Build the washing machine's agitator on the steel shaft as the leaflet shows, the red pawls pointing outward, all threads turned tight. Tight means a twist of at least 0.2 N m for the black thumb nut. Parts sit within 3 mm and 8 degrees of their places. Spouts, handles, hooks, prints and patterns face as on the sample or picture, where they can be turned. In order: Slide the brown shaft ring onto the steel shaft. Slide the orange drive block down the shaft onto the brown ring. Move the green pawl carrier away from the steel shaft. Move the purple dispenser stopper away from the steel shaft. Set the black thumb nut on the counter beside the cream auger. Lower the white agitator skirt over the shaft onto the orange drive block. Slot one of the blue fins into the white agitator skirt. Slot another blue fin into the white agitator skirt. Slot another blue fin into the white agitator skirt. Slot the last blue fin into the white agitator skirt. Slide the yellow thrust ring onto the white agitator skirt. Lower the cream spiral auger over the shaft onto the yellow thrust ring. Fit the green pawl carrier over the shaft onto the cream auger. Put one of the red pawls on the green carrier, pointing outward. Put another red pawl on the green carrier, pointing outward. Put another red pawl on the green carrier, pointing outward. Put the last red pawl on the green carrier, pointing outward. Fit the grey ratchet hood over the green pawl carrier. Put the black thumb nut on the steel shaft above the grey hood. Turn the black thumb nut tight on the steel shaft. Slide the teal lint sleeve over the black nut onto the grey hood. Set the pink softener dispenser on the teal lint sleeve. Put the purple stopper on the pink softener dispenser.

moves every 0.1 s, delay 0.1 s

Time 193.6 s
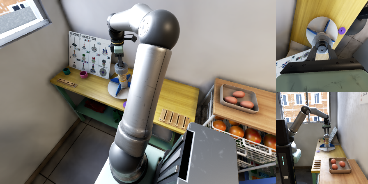C551 R472620406500600500532500405038e513538329

R501501500500445500500
R499500500500445500500e519513507
R500500500500446500500
R500500500500452500500
R500500500500462500484
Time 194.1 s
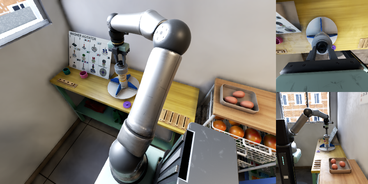C551 R472620406500600500595500469038e520544332

R500501500500479500500
hold
R499500500500499500500
hold
R500500500
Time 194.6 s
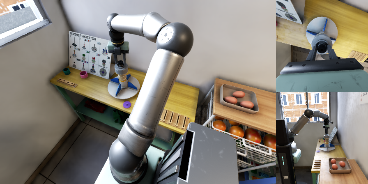C551 R472620406500600500600500496038e523546333

hold
hold
R500500499500503500493
R500500499500516500504
R500500499500530500500e493494496
R500500499500543500500
